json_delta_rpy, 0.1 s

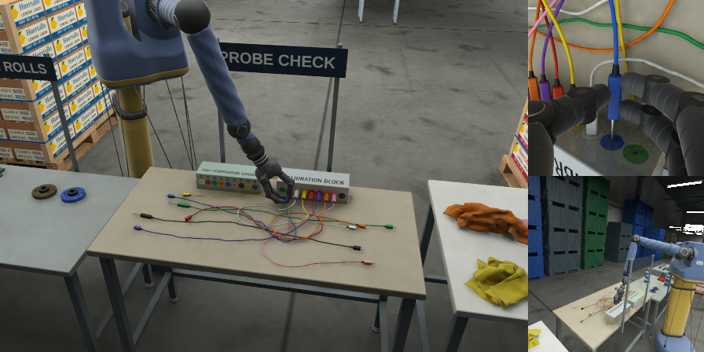R 299 -956 53, 43 -33 -84, -68 50 -54, 7, tips 0 -17 175, 15 13 177, -15 13 177. Base. Camera -407 -2311 1123, 35 77 -54, 91 -41 0

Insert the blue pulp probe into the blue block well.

{"arm": {"position": {"x": 3.4, "y": 5.2, "z": 0.4}, "grip": 0.00}}
